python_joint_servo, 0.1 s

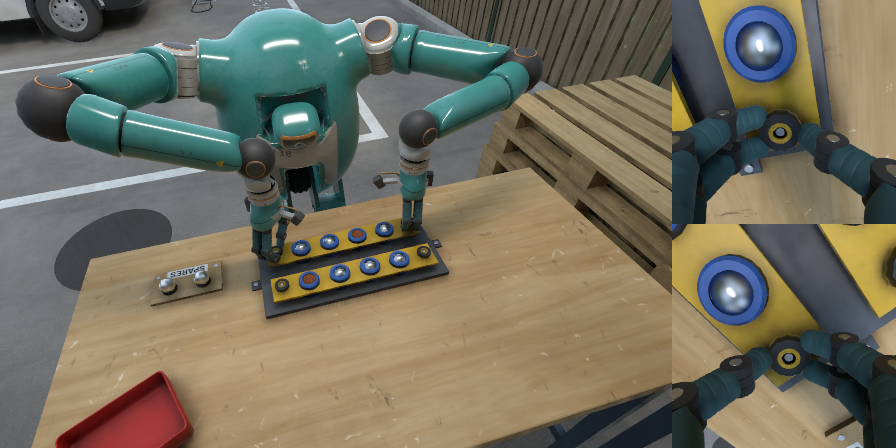R joints 106 53 -99 121 92 -66 124, 365 -104 904, 0 -1 -100, 81 -59 1, 19, tips 0 -17 144, 12 19 146, -12 20 146. L joints 74 69 -65 127 -96 86 -121, 364 206 903, 0 0 -100, -97 25 0, 19, tips 0 18 144, 12 -20 146, -12 -18 145. Torso joints 474. Base. Camera 924 -73 1493, -70 14 -70, 24 97 -5
right.servo_j([1.853, 0.931, -1.726, 2.114, 1.605, -1.160, 2.158])
right.gripper.move(0.019)
right.move_thumb(0.000, -0.017, 0.144)
right.move_index(0.012, 0.019, 0.146)
right.move_middle(-0.012, 0.020, 0.146)
left.servo_j([1.283, 1.210, -1.138, 2.213, -1.684, 1.499, -2.117])
left.gripper.move(0.019)
left.move_thumb(0.000, 0.018, 0.144)
left.move_index(0.012, -0.020, 0.146)
left.move_middle(-0.012, -0.018, 0.145)
torso.move(0.474)
base.move(0.000, 0.000, 0.000)

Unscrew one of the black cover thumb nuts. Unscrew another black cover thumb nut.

right.servo_j([1.854, 0.938, -1.720, 2.119, 1.608, -1.165, 1.647])
right.gripper.move(0.004)
right.move_thumb(0.000, 0.008, 0.131)
right.move_index(0.012, -0.003, 0.137)
right.move_middle(-0.012, -0.003, 0.137)
left.servo_j([1.286, 1.203, -1.130, 2.213, -1.681, 1.510, -1.602])
left.gripper.move(0.005)
left.move_thumb(0.000, -0.009, 0.131)
left.move_index(0.012, 0.004, 0.136)
left.move_middle(-0.012, 0.002, 0.137)
